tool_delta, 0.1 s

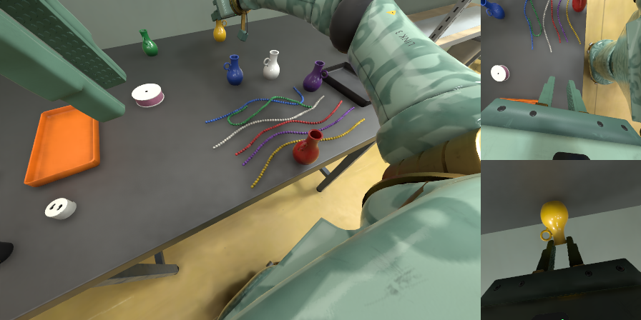R -79 192 741, -59 44 68, -76 -1 -65, 23. L -103 69 111, 19 96 23, 24 18 -95, 24. Camera 271, 0 83 55, 100 0 0

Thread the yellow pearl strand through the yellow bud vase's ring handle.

R510507481512501507477 L500501500500500500500
